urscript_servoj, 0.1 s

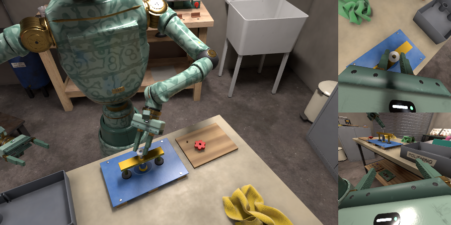R joints -1 78 -70 83 15 88 144, 267 -404 843, 71 70 -7, 69 -66 28, 110. L joints 69 28 -83 105 -154 59 18, 509 -22 937, 45 -54 -71, -77 -64 -1, 29. Torso joints 351. Base. Camera 1001 -131 1586, -66 30 -69, 43 90 -2
servoj([-0.0169, 1.3683, -1.2196, 1.4527, 0.2566, 1.5367, 2.5115]) # right
rq_move(0) # right
servoj([1.2001, 0.4881, -1.4566, 1.8279, -2.6851, 1.0258, 0.3064]) # left
rq_move(188) # left
set_torso([0.351])
set_base([0.000, 0.000, 0.0000])

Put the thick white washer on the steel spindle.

servoj([1.1952, 0.4853, -1.4574, 1.8225, -2.6887, 1.0217, 0.3070]) # left
rq_move(254) # left
set_base([0.000, 0.000, 0.0002])
